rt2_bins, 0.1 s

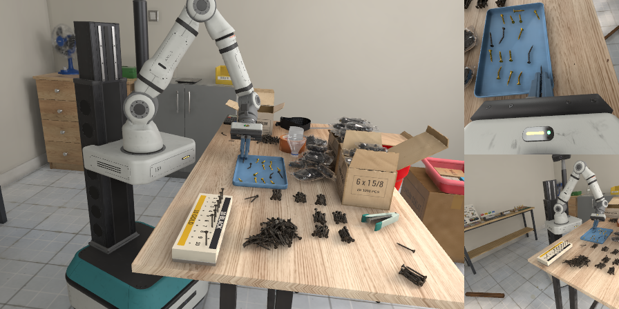R 434 108 20, 31 -64 -71, -90 -43 0, 2. Base. Camera 969 -876 412, -48 81 -33, 85 52 4

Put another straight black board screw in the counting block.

0 128 128 134 128 128 128 254 128 128 128
